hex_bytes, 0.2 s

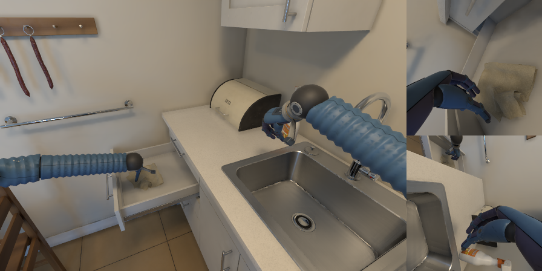R 274 369 610, 40 85 36, -67 0 74, 18, tips 15 25 144, 23 58 142, 6 58 142, -11 58 138. L -367 757 834, -27 96 12, 7 15 -99, 49, tips 15 -10 144, 23 -74 142, 6 -74 142, -11 -74 138. Camera 1457, 0 51 86, 100 0 0

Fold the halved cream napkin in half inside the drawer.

800800800800800800D9580080080080080080080080080080080080078B7E18277DF7D965D943800800800800800800800800800800800800
